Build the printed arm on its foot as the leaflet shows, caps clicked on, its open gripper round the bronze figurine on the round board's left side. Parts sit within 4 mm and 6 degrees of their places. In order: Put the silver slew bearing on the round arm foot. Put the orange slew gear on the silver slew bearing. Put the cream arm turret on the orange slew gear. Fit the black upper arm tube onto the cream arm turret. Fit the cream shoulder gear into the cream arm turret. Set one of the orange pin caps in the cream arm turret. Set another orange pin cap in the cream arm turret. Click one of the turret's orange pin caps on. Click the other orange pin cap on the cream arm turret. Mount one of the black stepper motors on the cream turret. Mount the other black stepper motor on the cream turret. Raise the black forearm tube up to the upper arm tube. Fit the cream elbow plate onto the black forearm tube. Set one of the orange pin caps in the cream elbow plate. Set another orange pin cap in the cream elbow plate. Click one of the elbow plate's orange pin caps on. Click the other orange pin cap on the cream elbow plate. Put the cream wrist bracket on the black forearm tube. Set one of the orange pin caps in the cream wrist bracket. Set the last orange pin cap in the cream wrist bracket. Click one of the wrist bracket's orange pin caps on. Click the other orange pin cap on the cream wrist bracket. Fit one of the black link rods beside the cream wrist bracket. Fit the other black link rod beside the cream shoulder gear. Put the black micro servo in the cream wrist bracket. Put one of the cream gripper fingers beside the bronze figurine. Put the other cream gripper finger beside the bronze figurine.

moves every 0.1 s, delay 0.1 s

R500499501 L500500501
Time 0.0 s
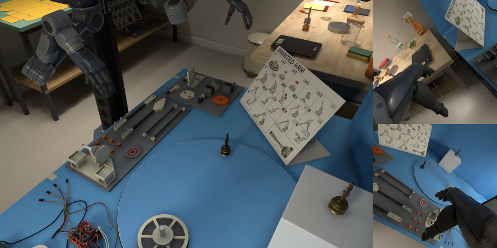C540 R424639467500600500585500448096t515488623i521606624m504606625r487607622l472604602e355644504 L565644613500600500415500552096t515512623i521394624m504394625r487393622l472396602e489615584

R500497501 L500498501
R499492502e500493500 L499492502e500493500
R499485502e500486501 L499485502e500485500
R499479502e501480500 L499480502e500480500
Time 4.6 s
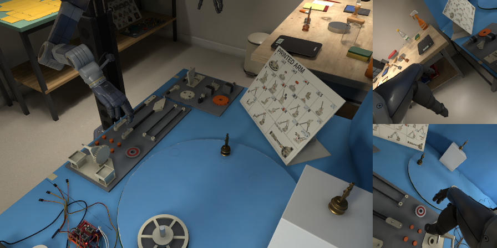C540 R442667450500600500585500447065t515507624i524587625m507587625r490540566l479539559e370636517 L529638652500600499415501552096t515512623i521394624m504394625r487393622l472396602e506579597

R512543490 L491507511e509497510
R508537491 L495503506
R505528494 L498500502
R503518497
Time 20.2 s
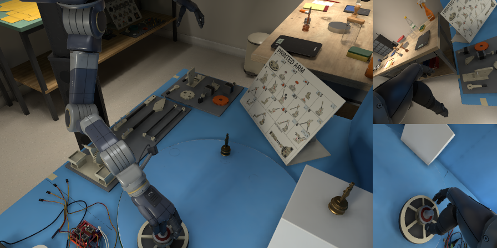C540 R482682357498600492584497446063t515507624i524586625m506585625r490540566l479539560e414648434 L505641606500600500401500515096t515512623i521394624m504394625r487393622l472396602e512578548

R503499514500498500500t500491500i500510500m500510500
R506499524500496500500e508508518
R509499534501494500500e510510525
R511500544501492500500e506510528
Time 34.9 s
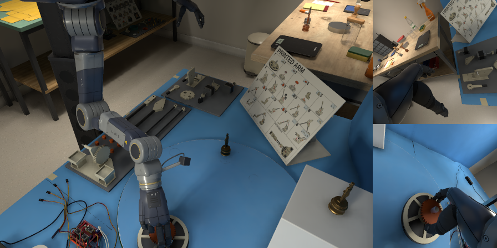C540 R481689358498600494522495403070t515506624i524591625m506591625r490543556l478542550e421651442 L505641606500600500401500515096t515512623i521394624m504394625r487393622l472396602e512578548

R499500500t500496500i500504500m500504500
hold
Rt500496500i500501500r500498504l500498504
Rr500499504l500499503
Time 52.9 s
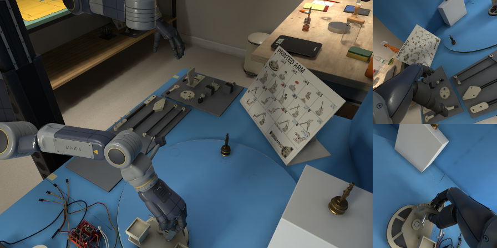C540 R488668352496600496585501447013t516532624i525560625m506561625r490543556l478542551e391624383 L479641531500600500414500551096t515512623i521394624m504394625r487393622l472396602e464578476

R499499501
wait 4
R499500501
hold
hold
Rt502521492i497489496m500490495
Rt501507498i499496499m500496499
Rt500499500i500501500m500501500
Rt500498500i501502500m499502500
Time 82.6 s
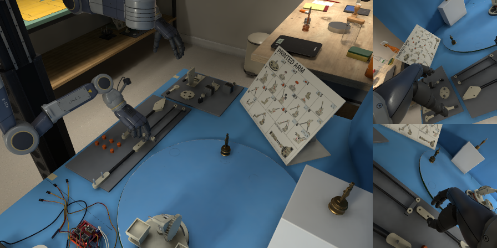C540 R455688455500600500587500450034t515522624i524571625m506571625r490540566l479539559e375650415 L480641532500600500414500551096t515512623i521394624m504394625r487393622l472396602e464578475

R501503503500506500500
hold
hold
hold
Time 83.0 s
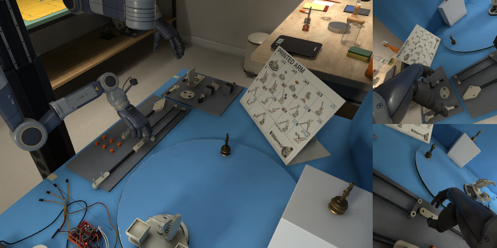C540 R456689456500600500582500443034t515522624i524571625m506571625r490540566l479539559e378649416 L479641532500600500414500551096t515512623i521394624m504394625r487393622l472396602e464578475

hold
R499505499
R498512499
R497516499
R497517499e497500499
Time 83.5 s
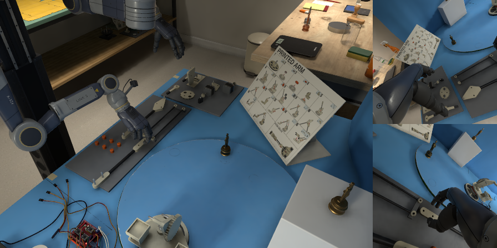C540 R455694456500600500583500444034t515522624i524571625m506571625r490540566l479539559e376650417 L479641532500600500414500551096t515512623i521394624m504394625r487393622l472396602e464578475

R498513499
R499508499
R499504500
hold
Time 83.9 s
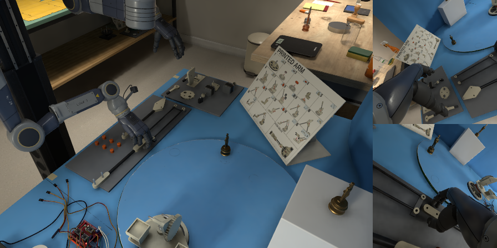C540 R455698456500600500583500444034t515522624i524571625m506571625r490540566l479539559e375650416 L479641532500600500414500551096t515512623i521394624m504394625r487393622l472396602e464578475

hold
Rt500504500i500496500m500496500
hold
Ri500496500m500495500
R499501500t500504500i500495500m500495500
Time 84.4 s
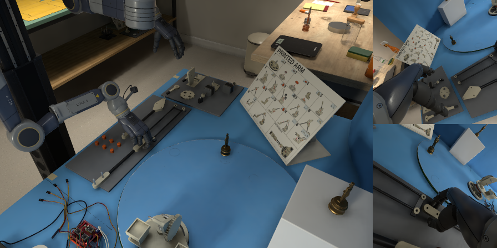C540 R455698456500600500583500444030t515523624i524568625m506567625r490540566l479539559e375650416 L479641532500600500414500551096t515512623i521394624m504394625r487393622l472396602e464578475

Rt500504500i500496500m500495500
Rt500505500i500495500m500495500
Rt500506500i500495500m500495500
R499501499500500500500i500495500m500495500
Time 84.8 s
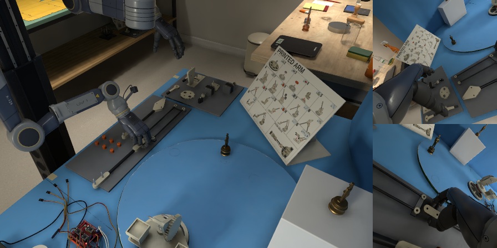C540 R455698456500600500583500444023t514524625i524563625m506562625r490540566l479539559e375650416 L479641532500600500414500551096t515512623i521394624m504394625r487393622l472396602e464578475

Rt501507500i500495500m500495500
Rt501508500i500495500m500499500
Rt500504499i500495500
Rt501510498i499497499m500497499
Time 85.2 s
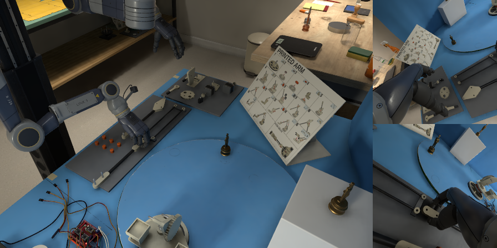C540 R455698456500600501583500444019t515524625i524558626m506559626r490540566l479539559e375650416 L479641532500600500414500551096t515512623i521394624m504394625r487393622l472396602e464578475

Rt502520494i498493497m500491496r500500498l500501498
Rt503530490i497489495m499487494r500500497l500500497
R499501499t504534487i497487494m499486493l501500497
R500499499t504533488r500500497l501500497
R500494499r500500497
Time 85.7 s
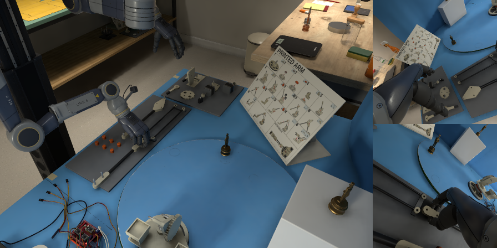C540 R455698456500600501583501444016t515527625i523558625m506558625r490540563l479539556e375650416 L479641532500600500414500551096t515512623i521394624m504394625r487393622l472396602e464578475

R500487499t503531489i498486495l500500498
R499482498498499500500r500500497l500500498
R500480495496497500500
R501481491494495500500r500501497l500501498
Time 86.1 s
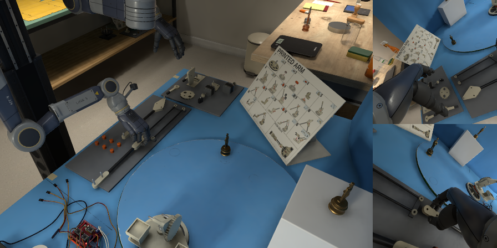C540 R455692455500600498583499445016t515527625i523558625m506559626r490540560l479539554e377649416 L479641532500600500414500551096t515512623i521394624m504394625r487393622l472396602e464578475

R503485487492492501500
R504489483489490501500
R504491480487489500500r499501498l500501499
R504493479486488500500e499497488
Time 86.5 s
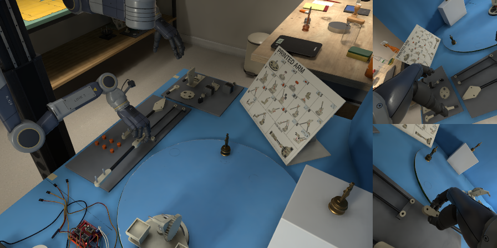C540 R457686448500599484590493456016t515527625i523558625m506559626r491541557l479540552e377649412 L480641532500600500414500551096t515512623i521394624m504394625r487393622l472396602e464578475

R504494479486488501500e499497487
R504493479486488501500e498497487
R504493480486488501500
R504494479487488500500
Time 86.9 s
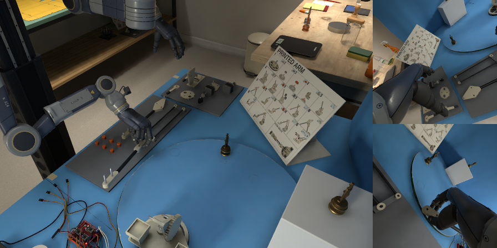C540 R459683438504593464596487476016t515527625i523558625m506559626r490542556l478541551e376647407 L479641532500600500414500551096t515512623i521394624m504394625r487393622l472396602e464578475

R503494479487488500500
R503494479486487501500
R504494479486487501500
R504494479486488500500e496492480
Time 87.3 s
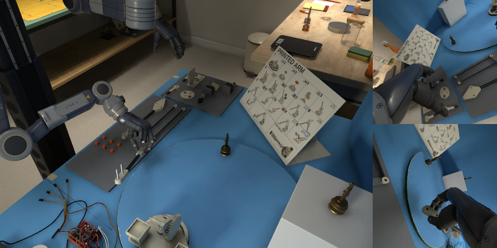C540 R462680428511584447599486498016t515527625i523558625m506559626r490542556l478541551e372646401 L479641532500600500414500551096t515512623i521394624m504394625r487393622l472396602e464578475

R503494479487488500500
R503494478487488501500
R503495478486488501500
R503495478486488500500
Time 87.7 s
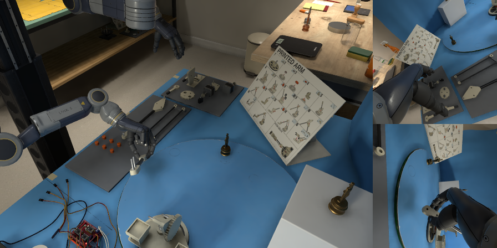C540 R464677417523570432597490522016t515527625i523558625m506559626r490542556l478541551e370641391 L479641532500600500414500551096t515512623i521394624m504394625r487393622l472396602e464578475

R503494478487488500500
R503494479487488501500
R503494478487488501500
R504494478487488500500e498478476
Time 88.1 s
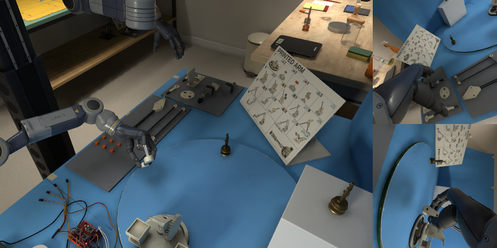C540 R466675408534557425592496539016t515527625i523558625m506559626r490542556l478541551e368634381 L479641531500600500414500551096t515512623i521394624m504394625r487393622l472396602e464578476

R504495478486488500500
R503495477486488501500
R503494477487488501500
R503494477487488500500
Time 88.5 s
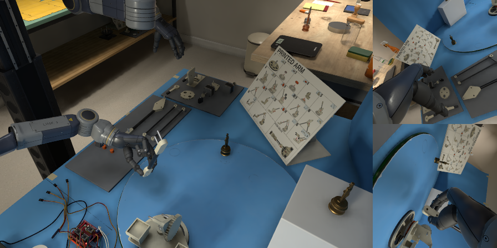C540 R469672397548541423583507556016t515527625i523558625m506559626r490542556l478541551e366624372 L479641531500600500414500551096t515512623i521394624m504394625r487393622l472396602e464578476

R503495477486488500500
R503495478486488501500
R503494477487488501500t502530489i498486494m499485492r500501499l500501499
R503494477487488500500
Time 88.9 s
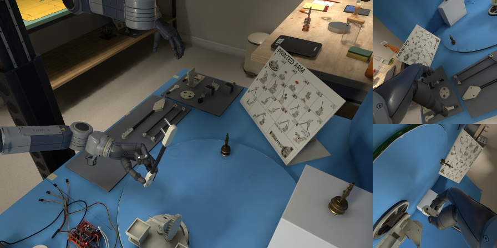C540 R471669387562526426571521567016t515527625i523558625m507559626r490542556l478541551e363615365 L479641531500600500414500551096t515512623i521394624m504394625r487393622l472396602e464578476

R504494476487488500500
R504494477487487501500e494484492
R504494477486487501500e492488494
R505494477487489500500e490497498
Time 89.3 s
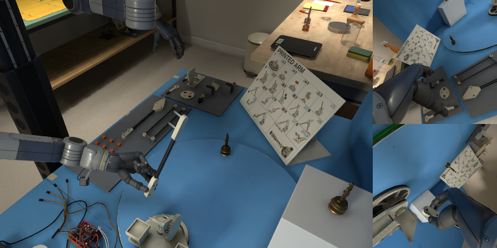C540 R474666376577510437555538574016t513527625i524557625m508559626r490543555l478542550e359608362 L479641531500600500414500551096t515512623i521394624m504394625r487393622l472396602e464578476

R507494478489490500500e490505501
R508496481491492500500e492509503
R508498485494494500500
R507498490496497500500t505530489i498488495m497484491
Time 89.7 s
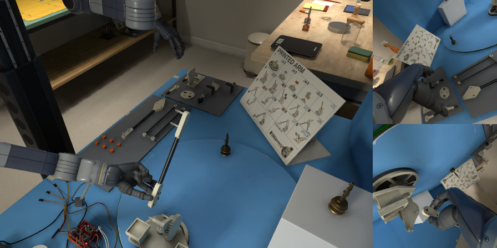C540 R477664368584503446546548574016t513527625i524557625m508559626r490543555l478542550e356611363 L479641531500600500414500551096t515512623i521394624m504394625r487393622l472396602e464578476

R506498495498499500500
R504498499
Rm501485493
hold
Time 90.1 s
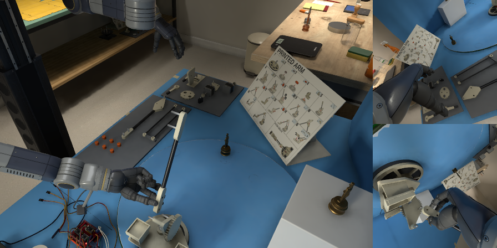C540 R479664365585502447545550574016t514527625i524558625m503558625r490543555l478542550e358610362 L479641531500600500414500551096t515512623i521394624m504394625r487393622l472396602e464578476

R499498501
hold
R499502500
R497510497
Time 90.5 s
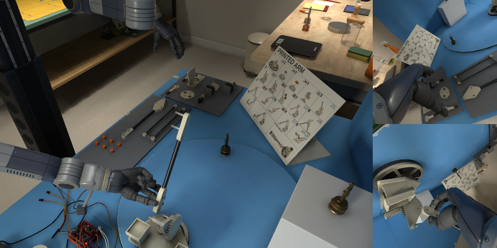C540 R479664365585502447545550574016t514527625i525558625m506559625r490543555l478542550e358610362 L479641531500600500414500551096t515512623i521394624m504394625r487393622l472396602e464578476

R496515495501500500500
R496515495
R496515494501500500500
R496516494
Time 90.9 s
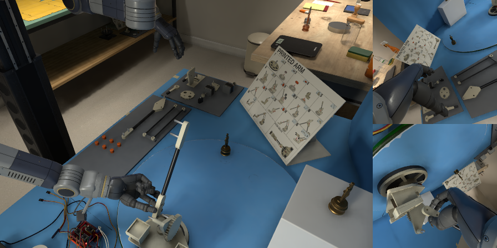C540 R478671363585503447545549575016t514527625i525558625m506559625r490543555l478542550e362608362 L479641531500600500414500551096t515512623i521394624m504394625r487393622l472396602e464578476

R497512496501500500500
R500505498
R502500499
R502499499
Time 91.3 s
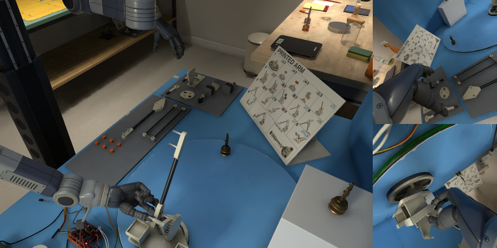C540 R478675361585503447545548575016t514527625i525558625m506559625r490543555l478542550e365607362 L479641531500600500414500551096t515512623i521394624m504394625r487393622l472396602e464578476

R502499498
R504499498
R504499499
R501499499500501500500
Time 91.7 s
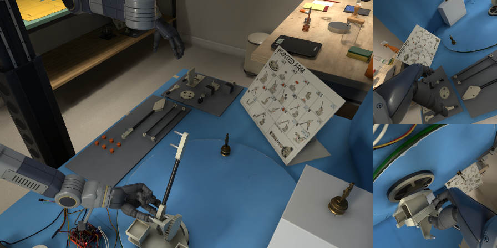C540 R479675360585503447545548575016t514527625i525558625m506559625r490543555l478542550e367607363 L479641531500600500414500551096t515512623i521394624m504394625r487393622l472396602e464578476

Rt504530489i496486495
hold
hold
R501500500
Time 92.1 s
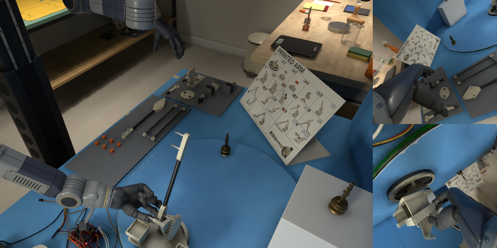C540 R480675360584503447545548575016t514527625i523558626m506559625r490543555l478542550e367607363 L479641531500600500414500551096t515512623i521394624m504394625r487393622l472396602e464578476

R503500499500500499500
R504500497500499499500
R505500496500499499500
R507500495
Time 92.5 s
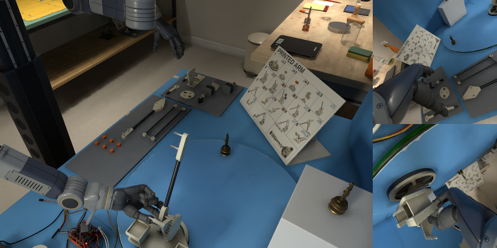C540 R482675358585502447545548575016t514527625i523558626m506559625r490543555l478542550e370606363 L479641531500600500414500551096t515512623i521394624m504394625r487393622l472396602e464578476

R507500495500500499500
R505500497
R502500498500500499500
R500500499
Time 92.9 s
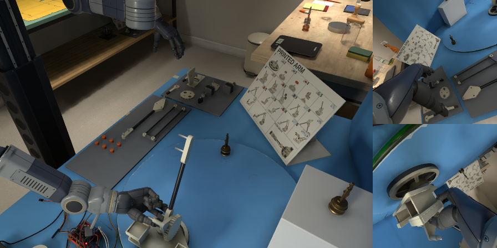C540 R484675357585501447546547575016t514527625i523558626m506559625r490543555l478542550e373606364 L479641531500600500414500551096t515512623i521394624m504394625r487393622l472396602e464578476

hold
hold
Rt503523493i499489496m500488494
Rt501508498i500496498m500496498
Rt500499500i500501500m500501500
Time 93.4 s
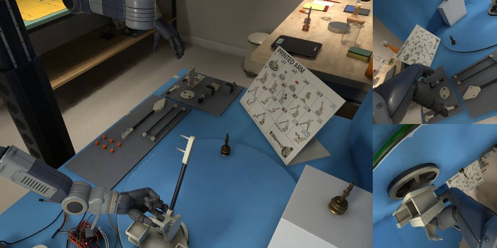C540 R484675357585501447546547575016t514527625i524558626m506559625r490543555l478542550e373606364 L479641532500600500414500551096t515512623i521394624m504394625r487393622l472396602e464578476

Rt500498500i499502500m499502500
Rt500497500i499503500m500503500
Rt501496500i499504500m500504500
R500499500t501494500i500511500m500509500r500500503l500498504
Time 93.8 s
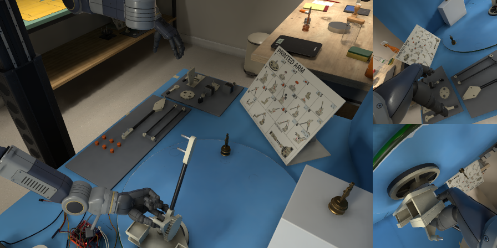C540 R484676356585501447546547575022t513524625i523561625m506562626r490543555l478542550e373606364 L479641531500600500414500551096t515512623i521394624m504394625r487393622l472396602e464578476

Rt502496500i501512500m500507500r500499504l500499503
Ri501512500r500498507l501498506
Rt501501500i501508500r500499503l501499502
Rt500502500i501504500r500500502l501498503
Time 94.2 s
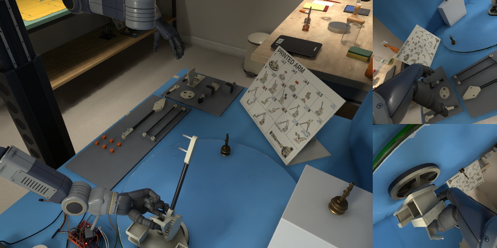C540 R484676356585501447546547575036t515520625i523573625m506569626r490541562l478540556e373606364 L479641531500600500414500551096t515512623i521394624m504394625r487393622l472396602e464578476

R498499502t500504500i501500500r500499505l501499504
R494499504500499499500t500509499i500499500m500497499r500499504
R487500509t501517496i499493499m500493497r500500501l500501500
R481500512t502525492i498488498m500488496r500500497l501500497
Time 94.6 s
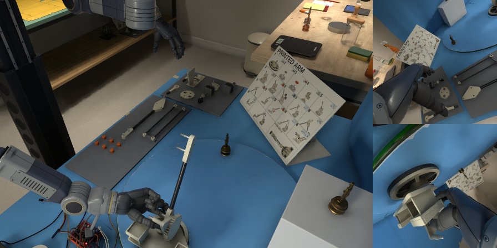C540 R483676357585501448546547576030t515526624i524573625m506568625r490540565l479539559e371606363 L479641531500600500414500551096t515512623i521394624m504394625r487393622l472396602e464578476

R480498512t500495501i500497501m500503501r500500501l500500501
R483498511t499487503l500500502
R491499507i501504501r500500502l500500502
Rr500500501
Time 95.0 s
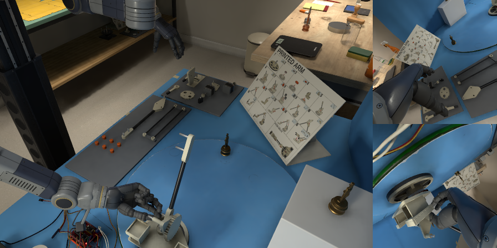C540 R475675362586500448546547576028t515526624i524569626m506569625r490540566l479539559e363608362 L479641531500600500414500550096t515512623i521394624m504394625r487393622l472396602e464578476

hold
hold
R497498503502501500500
R494497507504503499500
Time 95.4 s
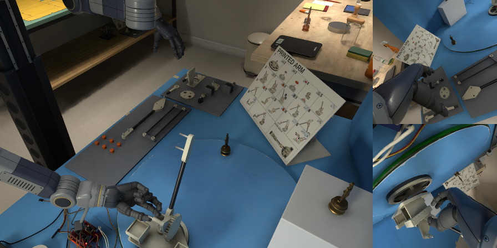C540 R475675362585501448546546576030t515524624i524569625m506569625r490540566l479539559e362608362 L479641531500600500414500551096t515512623i521394624m504394625r487393622l472396602e464578476

R492495511505506499500
R490492515507508498500e471527511
R487489519510510497500
R485487522512511497500
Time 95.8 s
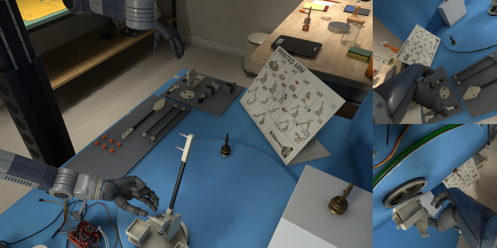C540 R471673367580504440554538575030t515524624i524569625m506569625r490540566l479539559e350620368 L479641531500600500414500551096t515512623i521394624m504394625r487393622l472396602e464578476

R486486523512512497500e477524518
R486486523512512497500
R485488522512512497500
R484488521512512497500
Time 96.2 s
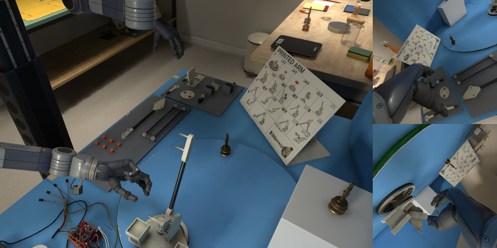C540 R464668377568514428569521569030t515524624i524569625m506569625r490540566l479539559e342626373 L479641531500600500414500550096t515512623i521394624m504394625r487393622l472396602e464578475

R484488523512512498500
R484487522512513498500
R485487522512513497500
R485488522512512497500
